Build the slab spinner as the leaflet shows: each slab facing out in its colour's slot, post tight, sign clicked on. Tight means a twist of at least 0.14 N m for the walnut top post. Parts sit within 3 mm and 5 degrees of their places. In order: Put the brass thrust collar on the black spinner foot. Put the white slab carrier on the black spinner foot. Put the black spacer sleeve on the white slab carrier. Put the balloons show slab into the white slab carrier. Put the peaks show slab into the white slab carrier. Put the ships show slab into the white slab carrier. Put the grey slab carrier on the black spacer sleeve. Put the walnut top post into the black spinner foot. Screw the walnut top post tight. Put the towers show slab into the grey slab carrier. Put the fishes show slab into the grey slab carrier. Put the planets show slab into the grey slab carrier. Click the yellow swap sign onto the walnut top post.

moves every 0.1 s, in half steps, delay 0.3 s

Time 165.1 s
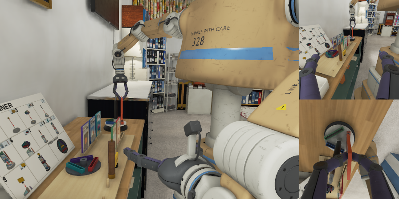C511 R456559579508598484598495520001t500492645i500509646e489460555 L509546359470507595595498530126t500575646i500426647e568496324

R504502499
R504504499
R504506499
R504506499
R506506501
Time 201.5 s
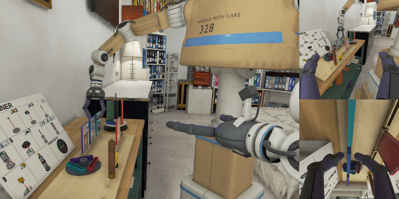C511 R433571502499595469600500497021t500481645i500519646e470462542 L531533369457507590590498543126t500575646i500426647e594483342

Rt500503500i500496500
hold
Rt500503500i500496500
Rt500503501i500496500
Rt500503501i500496500
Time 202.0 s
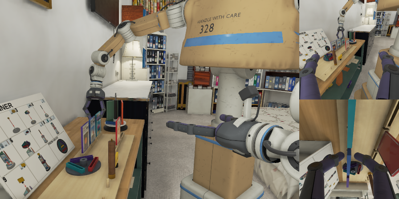C511 R434571503499595469600500497018t500482645i500517646e470463542 L531533369457507590590498543126t500575646i500426647e594483342

Rt500504500i500496500
Rt500505500i500496500
Rt500505500i500496500
Rt500502500i500498500
Rt500511495i500482492
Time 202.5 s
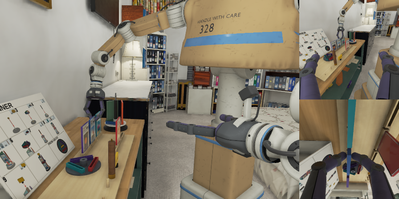C511 R434571502499595469600500497007t500487646i500512646e470463542 L531533369457507590590498543126t500575646i500426647e594483342

Rt500522487i500466479
Rt500530479i500457466
R503486500i500458467
R503464500t500530480i500457467
R504442499t500529481
R503426498
R502412499
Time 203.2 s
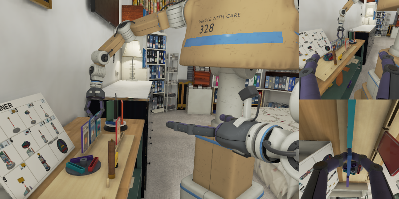C511 R433570503499595469600500497001t500492645i500509646e470462542 L531533369457507590590498543126t500575646i500426647e594483342

R503396500
R504384502499502498500
R505382507499506498500
R509398526499526498500
R512426558498558497500
